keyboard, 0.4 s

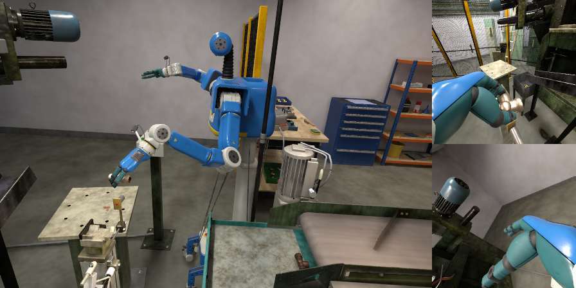R -464 225 1744, -90 15 -41, -36 28 89, 96, tips 15 -12 123, 21 106 124, 4 106 125. L -331 472 804, -58 81 8, 14 0 99, 32, tips 15 -23 124, 21 -67 125, 4 -72 125. Base. Camera 745, 2 37 93, 100 -5 0

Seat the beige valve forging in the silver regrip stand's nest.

L> d7 f28 s86 i1 q7 l1 x15
